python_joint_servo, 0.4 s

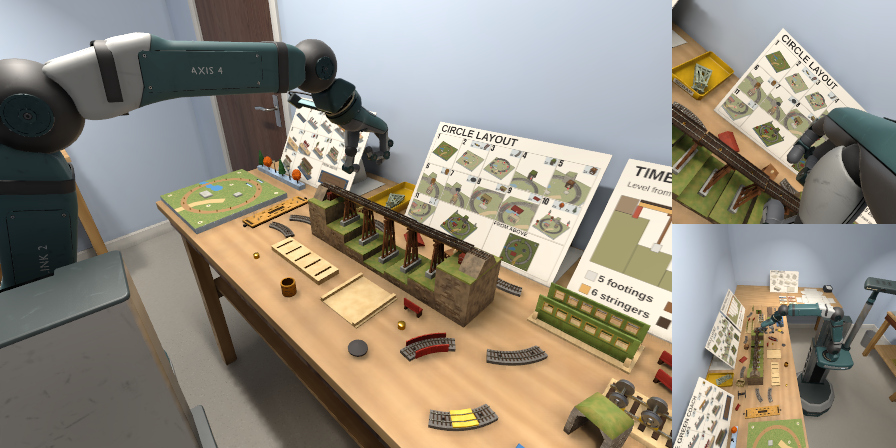R joints 89 8 88 46 -1, 88 -557 280, -1 -1 -100, 4 -100 1, 27, tips 16 18 106, 16 77 108, 7 43 74. Torso joints 537. Base. Camera -461 -151 562, 74 -44 -51, -54 -84 -7
arm.servo_j([1.546, 0.146, 1.539, 0.801, -0.019])
arm.gripper.move(0.027)
arm.move_thumb(0.016, 0.018, 0.106)
arm.move_index(0.016, 0.077, 0.108)
arm.move_middle(0.007, 0.043, 0.074)
torso.move(0.537)
base.move(0.000, 0.000, 0.000)

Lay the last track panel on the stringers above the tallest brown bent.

arm.servo_j([1.559, 0.090, 1.544, 0.861, -0.007])
arm.move_index(0.016, 0.076, 0.108)
